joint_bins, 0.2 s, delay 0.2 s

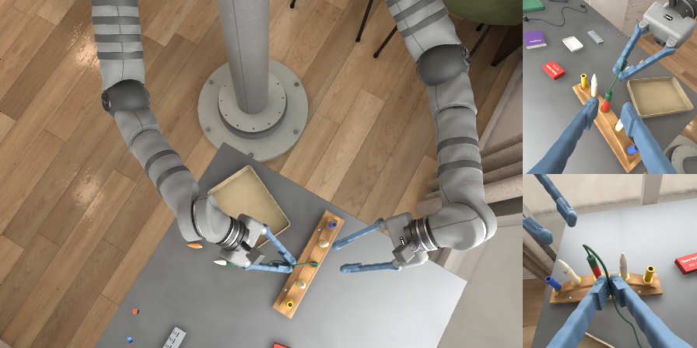R joints 53 7 -42 66 -138 68 -48, 725 76 927, 40 69 -61, 87 -50 1, 1. L joints 61 32 -39 56 -111 94 -95, 713 200 972, 20 -76 -61, -97 -25 0, 34. Camera 695 30 1826, -20 0 -98, 5 100 -1

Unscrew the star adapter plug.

144 125 126 108 142 141 104 0 128 121 126 121 128 122 127 71
